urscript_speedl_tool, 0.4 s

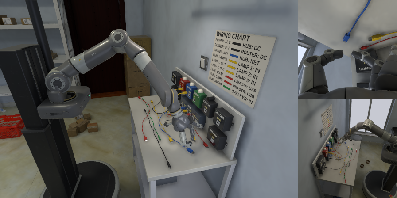R 226 604 680, 46 86 -20, 46 -4 89, 22, tips 0 -24 158, 30 125 157, 0 22 160, -30 123 158. Camera 671, 0 45 89, 100 1 0

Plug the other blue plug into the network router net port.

speedl(in_tool([0.070, 0.009, 0.068, 0.13, -0.01, 0.23]), a=5)
rq_move(218)
set_thumb([0.000, 0.000, 0.000])
set_index([0.000, 0.000, 0.000])
set_middle([0.000, 0.000, 0.000])
set_ring([0.000, 0.000, 0.000])
